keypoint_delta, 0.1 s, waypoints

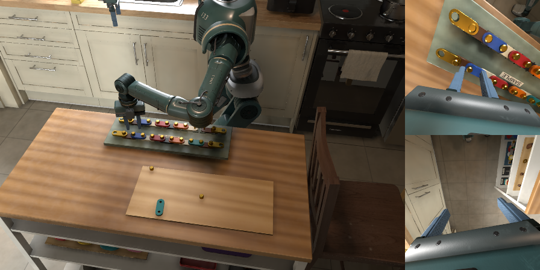R -406 774 1567, 0 100 0, 5 0 -100, 110. L -277 966 1023, 0 100 0, 99 0 13, 35. Base. Camera 1043, 0 71 71, 100 0 0

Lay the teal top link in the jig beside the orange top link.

R500500500 L531500422501500497501500501 B500500500
